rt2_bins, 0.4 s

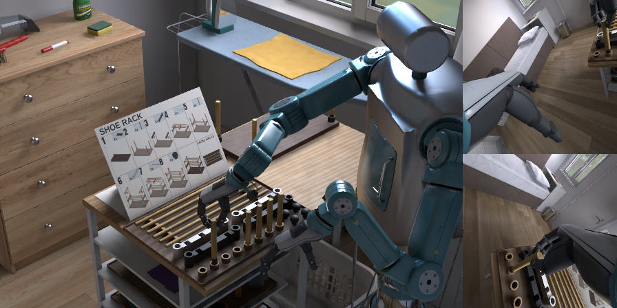R 575 12 165, 0 0 -100, 96 -27 0, 7, tips 16 36 124, 24 61 125, 7 56 125. L 444 311 234, 0 0 -100, -100 0 0, 96, tips 15 12 123, 21 -106 124, 4 -106 125. Base. Camera 811 1601 1362, -15 -84 -52, -98 17 0

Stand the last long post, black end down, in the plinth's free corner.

0 123 97 159 128 127 124 255 128 128 128 128 128 128 128 128 128 128 128 128 128 128 128 0 128 128 128 128 128 128 128 128 128 128 128 128
